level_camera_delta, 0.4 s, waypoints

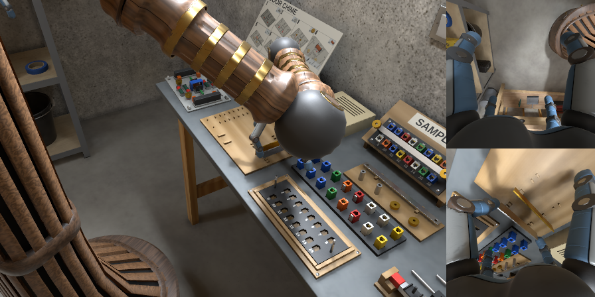R 167 733 846, 5 99 -9, 88 0 48, 120, tips 0 -70 179, 129 0 170, 0 70 179, -129 0 170. L -838 510 1304, 0 100 0, 98 0 -21, 195, tips 0 110 179, 110 0 179, 0 -110 179, -110 0 179. Base. Camera 788, 0 66 75, 100 0 0

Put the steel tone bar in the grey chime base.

R500498500500500500485t500505499i494500503m500491499r507500504 L500500500
